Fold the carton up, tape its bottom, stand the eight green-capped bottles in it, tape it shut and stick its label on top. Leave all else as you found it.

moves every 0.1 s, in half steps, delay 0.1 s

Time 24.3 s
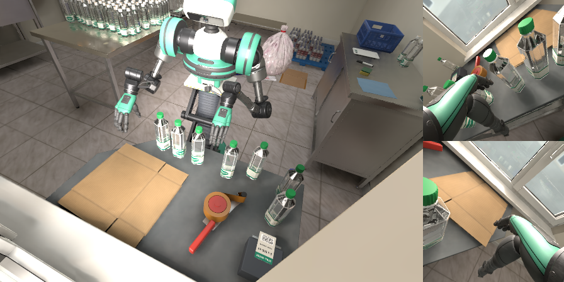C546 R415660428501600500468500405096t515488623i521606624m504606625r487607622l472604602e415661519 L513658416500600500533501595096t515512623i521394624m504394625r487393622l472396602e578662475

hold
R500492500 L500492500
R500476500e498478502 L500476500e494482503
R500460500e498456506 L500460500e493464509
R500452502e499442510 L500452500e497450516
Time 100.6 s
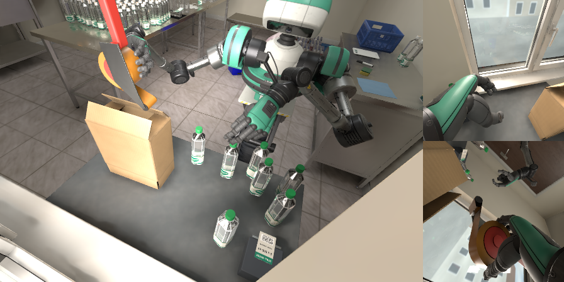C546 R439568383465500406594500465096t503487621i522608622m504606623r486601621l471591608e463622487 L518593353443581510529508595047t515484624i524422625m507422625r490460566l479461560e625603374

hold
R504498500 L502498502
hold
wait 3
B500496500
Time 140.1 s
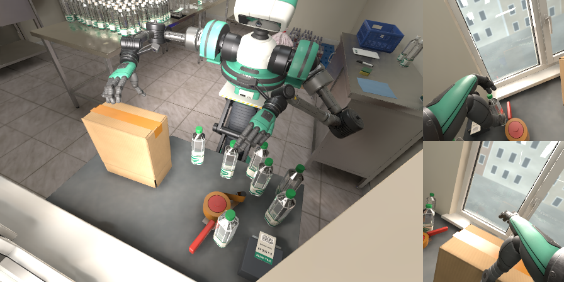C546 R433605395522587455477460412096t515464606i521629607m504631608r488631605l470623586e431589521 L526613362453584472531545584060t515491625i524416625m506416625r490460566l479461560e638616399

B500439499
B500440499
B500441498
B500444499
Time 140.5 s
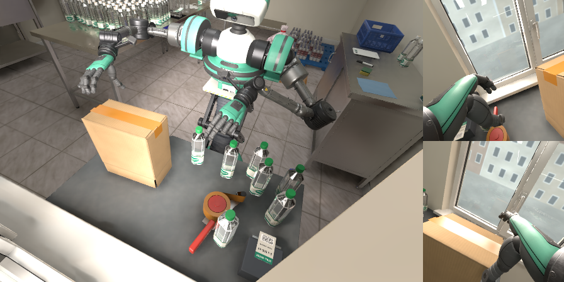C546 R410605406522586455476460412096t515464606i521629607m504631608r488631605l470623586e409589531 L503613372453584472531545584060t515491625i524416625m506416625r490460566l479461560e616616409

B500448499
B500454499
B499460498
B499467499
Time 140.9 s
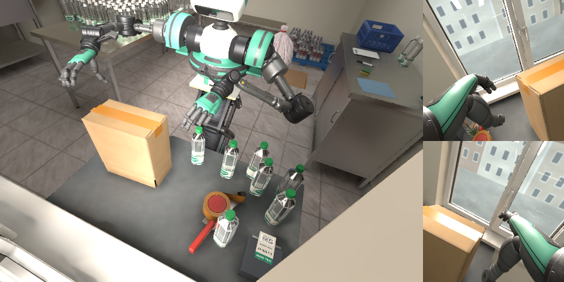C546 R390605415522586454476460412096t515464606i521629607m504631608r488631605l470623586e389589540 L483613380453584472531545583060t515491625i524416625m506416625r490460566l479461560e596616417

B500475500
B500484500
B500492499
hold
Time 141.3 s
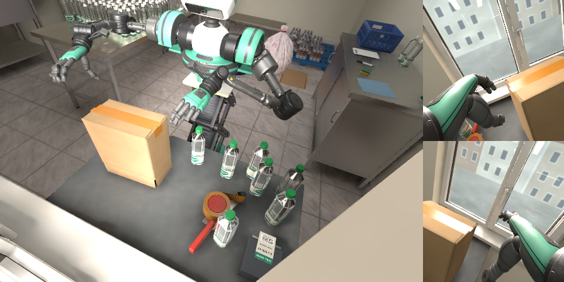C546 R382605419522586454476459412096t515464606i521629607m504631608r488631605l470623586e380589545 L475613384453584472531545583060t515491625i524416625m506416625r490460566l479461560e586616422

hold
hold
hold
hold
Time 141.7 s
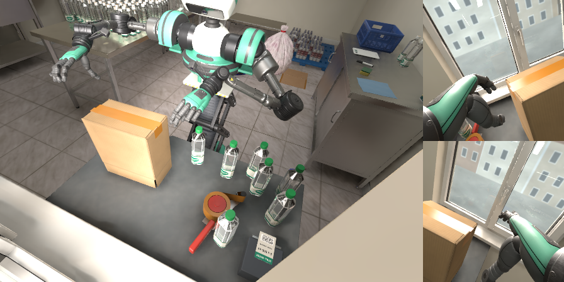C546 R383605419521587455476460412096t515464606i521629607m504631608r488631605l470623586e379589545 L475613384453584472531545583060t515491625i524416625m506416625r490460566l479461560e585616422

hold
hold
hold
hold
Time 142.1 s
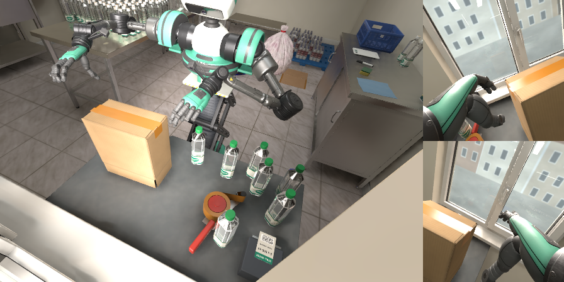C546 R382605419521586454476460412096t515464606i521629607m504631608r488631605l470623586e379589545 L475613384453584472531545583060t515491625i524416625m506416625r490460566l479461560e585616422

Rt500503504i501496505m501497503r500495503
Rt502510509i502489510m501491508r499468510l500487511
Rt502517513i502481514m502483513r500425495l505448518
Rt499520512i502481512m502481513r502419466l508422495
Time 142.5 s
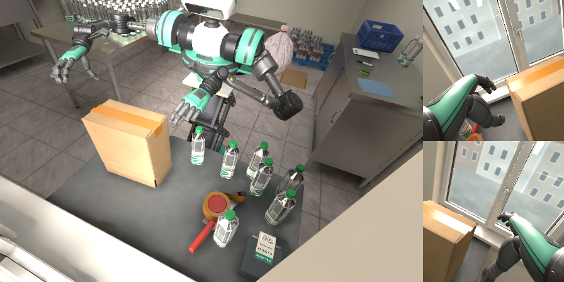C546 R382605419521586454476460412096t516470612i523623614m505625613r487610613l470615594e379589545 L475613384453584472531545583060t515491625i524416625m506416625r490460566l479461560e585616422

Rt499515508m501484509r503446456l507433463
Ri500493503r502482469l504468458
Rl501495476
Rm500499501l501500494
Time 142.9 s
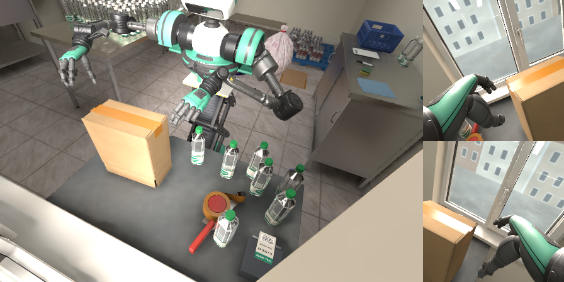C546 R382605419521586455476460412096t515487623i524606624m506607625r490540572l478539566e379589545 L475613384453584472531545583060t515491625i524416625m506416625r490460566l479461560e585616422

Rr500500498l501500498
Rr500500498l500500498
Rr500500498l500500498
Rr500500498l500500498
Rr500500498
Rr500500498
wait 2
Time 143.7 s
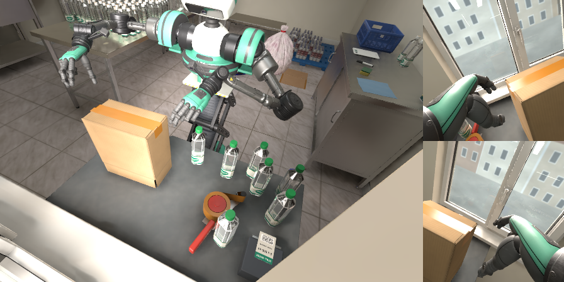C546 R382605419521586455476460412096t515488623i524606624m506606625r490540567l479539560e379589545 L475613384453584472531545583060t515491625i524416625m506416625r490460566l479461560e585616422

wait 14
R523514490t500505501i500497501m500499500 L502516500500498500500
R544532480t500512502i500489502m500493500 L502534498
R558552473500498500500t500516501i500484501m500488500 L498550500500498500500
R554560474t500514500i500487500m500488500 L492554501
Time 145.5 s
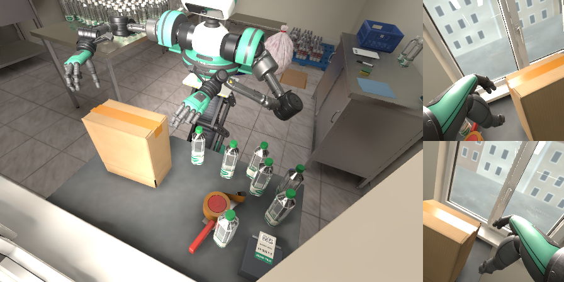C546 R388609416521586455476460412090t515495624i523598626m506602625r490540567l479539560e379592544 L475617384453584472531545584060t515491625i524416625m506416625r490460566l479461560e586618423

R542566481t500511500i500490500m500488500 L488554505
R525564490t500505500i500496500m500489500 L487550507
R514560495t500506500i500497500m500498500r500500499 L494530505
R512552497t500511500i500495500m500498500r500500497l500500498 L498512502
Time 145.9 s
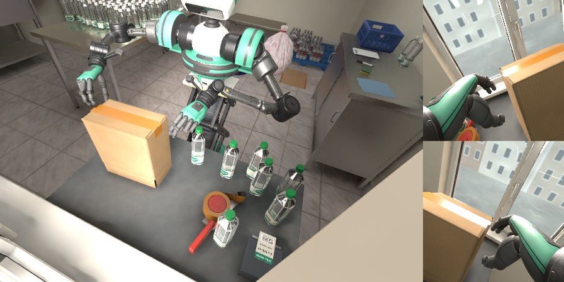C546 R395623413522586455477459412062t515509624i523586626m506587625r490540567l479539560e379599540 L473628385453584472530545584060t515491625i524416625m506416625r490460566l479461560e586623426

R508532497t500501500i501500500r500500499l501500500
Rt500497500i501500500m500496500
Ri500501500r500500501l500500501
hold
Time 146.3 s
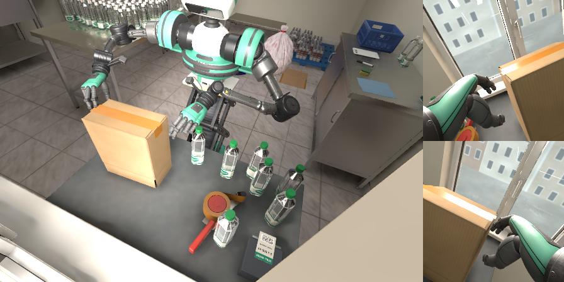C546 R397627412522586455477459412060t515510624i524585626m506585625r490540566l479539560e379601540 L473628385453584472530545584060t515491625i524416625m506416625r490460566l479461560e586623426

hold
hold
R500500500
hold
L500500498
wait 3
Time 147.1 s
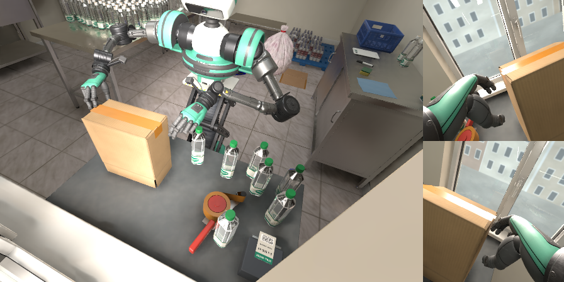C546 R396627412522586455477459412060t515509624i524584626m506584625r490540566l478539560e379601540 L473628384453584471530545584060t515491625i524416625m506416625r490460566l479461560e586623426

L509480507501508492500i500501500
L519456512503516482500t500491499i500505500m500504500r500500499l500500499
L533428519504528472500t500499499i500502500m500502500r500499500l501500500
L540412525507536464500t500493500i500504500m500504500
